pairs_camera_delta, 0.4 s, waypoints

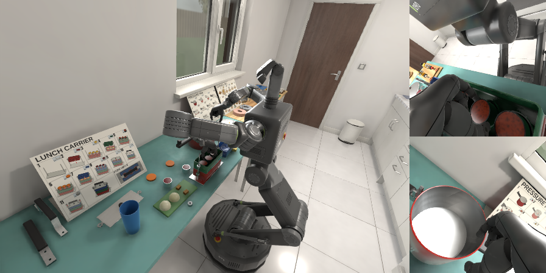R 79 -116 1315, -9 85 52, -83 -35 43, 31, tips 14 15 125, 15 78 126, 6 44 74, -10 40 66, -21 39 60. L 23 124 1093, -9 85 51, -94 10 -33, 25, tips 15 -19 124, 15 -74 125, 6 -45 63, -10 -42 56, -22 -42 51. Base. Camera 764, 9 -85 -51

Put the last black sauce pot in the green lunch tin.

R: position x=-29 y=-26 z=+6 rotation rx=-1.6 ry=-1.3 rz=-0.1 grip=+12 thumb thumb_x=+0 thumb_y=-8 thumb_z=+0 index index_x=+0 index_y=+8 index_z=+0 middle middle_x=+0 middle_y=+0 middle_z=+0 ring ring_x=+0 ring_y=+0 ring_z=+0 little little_x=+0 little_y=+0 little_z=+0 | L: position x=+0 y=+1 z=+0 grip=-2 thumb thumb_x=+0 thumb_y=+1 thumb_z=+0 index index_x=+0 index_y=-1 index_z=+0 middle middle_x=+0 middle_y=+0 middle_z=+1 ring ring_x=-1 ring_y=+0 ring_z=+1 little little_x=+1 little_y=+0 little_z=+1 | base forward=+0 left=+0 turn_left=+0.0
